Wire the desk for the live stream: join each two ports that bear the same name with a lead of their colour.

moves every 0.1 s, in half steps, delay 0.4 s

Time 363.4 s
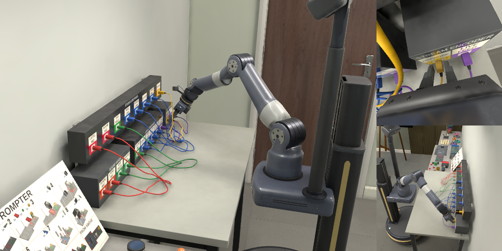C520 R482683764444581514523500597027e560595696

hold
hold
R503498496
R505498497500500500500
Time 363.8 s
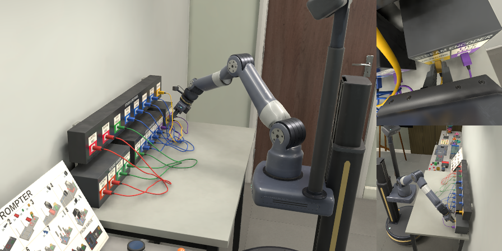C520 R482683764444581514524500597014e560595696

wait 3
R505498497
R507498496
hold
hold
R505498497
hold
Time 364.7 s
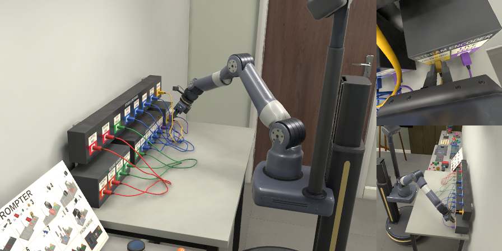C520 R483683764444581515524499597014e560595696

hold
R505498497500500500500
R507498496
R515498494
R523498492
R523498492
R518498495500498500500
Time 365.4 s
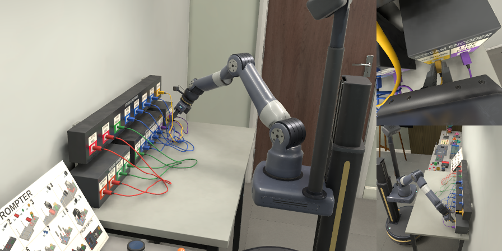C520 R483683764443581515524499597014e560594696

R510498497
R505498497
R504498498
hold
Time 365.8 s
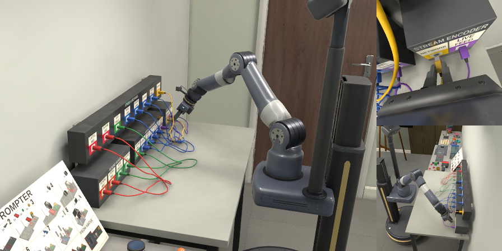C520 R487683763444581514524499597014e562593695

hold
hold
hold
hold
hold
